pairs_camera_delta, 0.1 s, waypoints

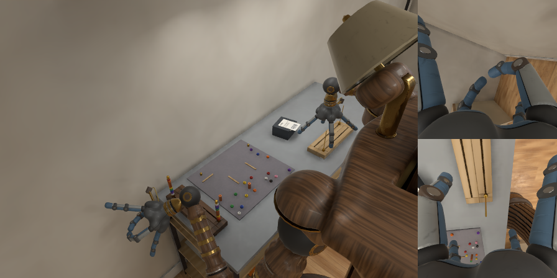R 637 -37 1557, 16 78 61, -11 62 -77, 192, tips 0 -106 180, 142 0 162, 0 106 181, -142 0 161. L -313 365 1122, -85 51 8, -13 -37 92, 12, tips 0 16 163, 144 0 159, 0 -16 163, -143 0 160. Base. Camera 2023, -10 -77 -63

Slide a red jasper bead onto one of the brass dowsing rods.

R: position x=+0 y=-2 z=-1 grip=+3 thumb thumb_x=+0 thumb_y=+3 thumb_z=-1 index index_x=+5 index_y=+0 index_z=-5 middle middle_x=+0 middle_y=+1 middle_z=-2 ring ring_x=-4 ring_y=+0 ring_z=-3 | L: position x=+1 y=+0 z=+1 rotation rx=+0.0 ry=+0.1 rz=+0.1 thumb thumb_x=+0 thumb_y=+0 thumb_z=+0 index index_x=+2 index_y=+0 index_z=-1 middle middle_x=+0 middle_y=+0 middle_z=-1 ring ring_x=-4 ring_y=+0 ring_z=-4 | base forward=+0 left=+0 turn_left=+0.0
